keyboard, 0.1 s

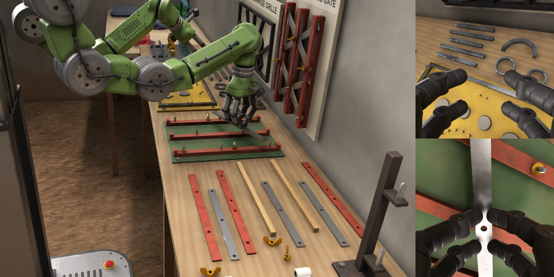R 120 530 1131, 0 100 0, -80 0 -60, 3, tips 18 -9 145, 18 10 145, -18 10 145, -18 -12 146. L -24 406 1513, 47 64 60, 56 31 -77, 36, tips 18 26 147, 18 -26 147, -18 -26 147, -18 26 146. Base. Camera 1447, 2 46 89, 100 -5 0

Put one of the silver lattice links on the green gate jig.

R> d5 w6 x3 thumb 0 1 0 middle 0 -1 -1 ring 0 2 -1 L> d1
